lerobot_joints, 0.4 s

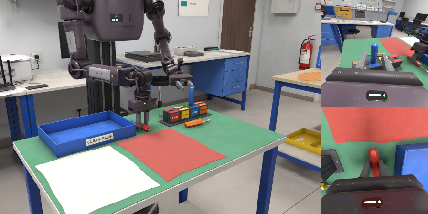R joints 2 -1 -18 91 -5 -94 -157, 440 -95 815, 0 0 -100, 0 -100 0, 25. L joints -42 37 -15 118 13 8 21, 404 191 930, 92 -33 -21, -34 -94 0, 42. Torso joints 822. Base. Camera 1391 -730 1264, -76 58 -31, 61 79 1
{"right_j1.pos": 1.9, "right_j2.pos": -0.9, "right_j3.pos": -18.1, "right_j4.pos": 91.4, "right_j5.pos": -5.4, "right_j6.pos": -93.6, "right_j7.pos": -156.7, "right_grip.pos": 22, "left_j1.pos": -42.3, "left_j2.pos": 37.5, "left_j3.pos": -14.8, "left_j4.pos": 118.1, "left_j5.pos": 13.3, "left_j6.pos": 7.8, "left_j7.pos": 20.9, "left_grip.pos": 38, "t1.pos": 821.6, "forward.pos": 0.0, "left.pos": 0.0, "turn_left.pos": 0.0}

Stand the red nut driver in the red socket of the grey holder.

{"right_j1.pos": 0.9, "right_j2.pos": 0.0, "right_j3.pos": -19.5, "right_j4.pos": 99.6, "right_j5.pos": -6.9, "right_j6.pos": -97.6, "right_j7.pos": -156.0, "right_grip.pos": 0, "left_j1.pos": -42.3, "left_j2.pos": 37.5, "left_j3.pos": -14.8, "left_j4.pos": 118.1, "left_j5.pos": 13.3, "left_j6.pos": 7.9, "left_j7.pos": 20.9, "left_grip.pos": 38, "t1.pos": 821.7, "forward.pos": -0.1, "left.pos": -0.1, "turn_left.pos": 0.0}
